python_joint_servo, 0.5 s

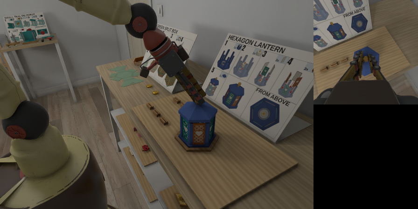R joints 30 -16 25 109 2 28 -3, 511 -271 178, 48 -26 -84, -48 -88 0, 18. Torso joints 33. Camera 131 -685 496, 42 75 -52, 85 -53 -8
arm.servo_j([0.524, -0.278, 0.439, 1.908, 0.036, 0.495, -0.053])
arm.gripper.move(0.018)
torso.move(0.033)

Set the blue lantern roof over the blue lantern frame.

arm.servo_j([0.529, -0.276, 0.444, 1.910, 0.051, 0.486, -0.078])
arm.gripper.move(0.010)
